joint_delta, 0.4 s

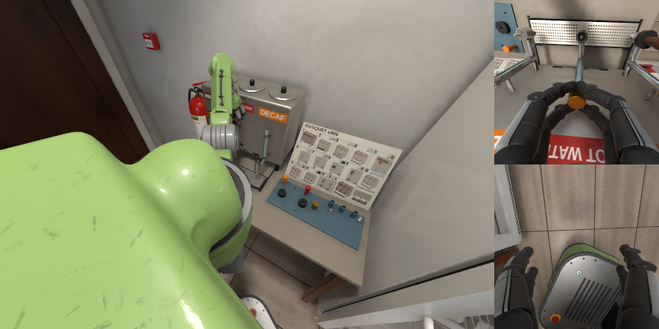R joints 0 -32 43 29 154 50 -31, 224 -234 436, -3 -15 -99, -89 -45 9, 126, tips 18 -74 147, 18 74 147, -18 74 147, -18 -74 147. L joints 62 49 47 21 64 -138 -66, 415 719 1051, 23 5 -97, -46 88 -6, 0, tips 19 6 146, 18 -7 146, -18 -7 145, -18 8 145. Torso joints 655. Base. Head 58 46. Camera 74 70 1503, 37 59 -72, 85 -53 0

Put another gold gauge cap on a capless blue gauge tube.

R498486529484499500503500t500500500i500500500m500500500r500500500 L524330545730523551254500t499489494i500518491m500517491r500483491 T496 B500500500
